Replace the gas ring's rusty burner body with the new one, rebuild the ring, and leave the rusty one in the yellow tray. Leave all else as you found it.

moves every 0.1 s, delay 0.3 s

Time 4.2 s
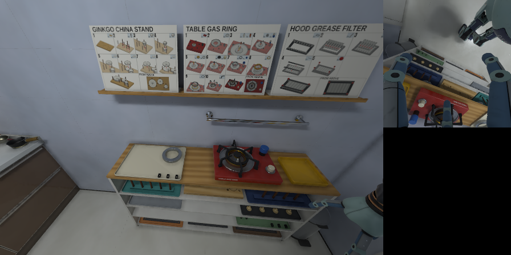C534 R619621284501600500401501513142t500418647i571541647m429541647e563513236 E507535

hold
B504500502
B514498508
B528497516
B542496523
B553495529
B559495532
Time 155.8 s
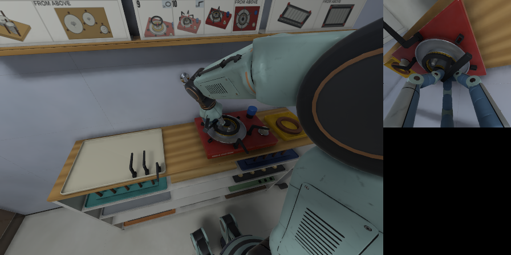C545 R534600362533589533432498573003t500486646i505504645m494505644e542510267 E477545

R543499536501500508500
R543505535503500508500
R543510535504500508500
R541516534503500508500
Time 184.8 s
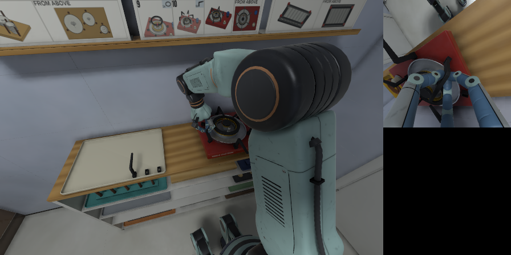C545 R523613358532595495435526572003t500486646i505505646m494505645e534520287 E477545

hold
hold
hold
R501501500
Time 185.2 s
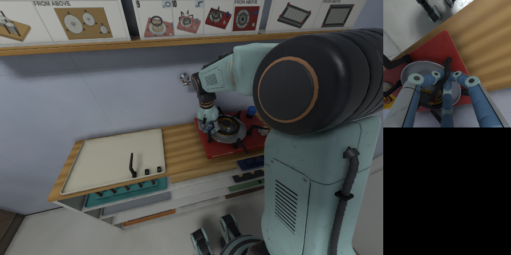C545 R526613357516599499432512572003t500486646i505505646m494505645e539516281 E477545

R502503500500500501500
R502505500
R502505500t500512494i486491490m513492491
R501503500t500504498i495497497m505497497
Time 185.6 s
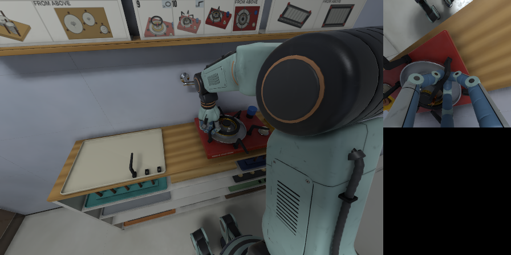C545 R527613357515599500432511573003t500486646i505505646m494505645e539516281 E477545

Rt500499500i501500500m499501500
Rt500497500i503501500m498501500
R500500500t500496500i504502500m496502500
Rt500490499i512506500m490505500
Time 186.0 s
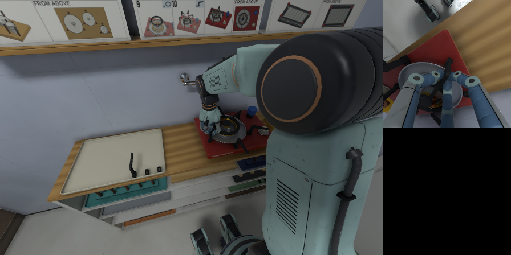C545 R527615357514599500432510573004t500485647i505505646m493505645e539516281 E477545

Rt500492500i512506501m490505501
Rt500497500i510504501m492504501
Rt500501500
Rt500502500
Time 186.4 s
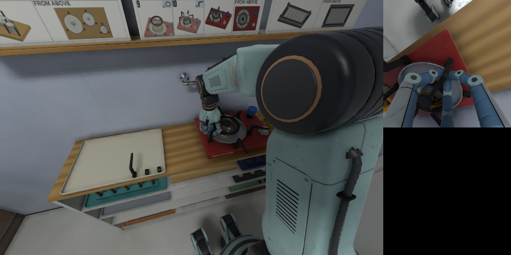C545 R527615357514599500432510573015t500479647i510508646m488508645e539516281 E477545

R500498500
R502487501
R506476502501501500500
R516475503502506503500
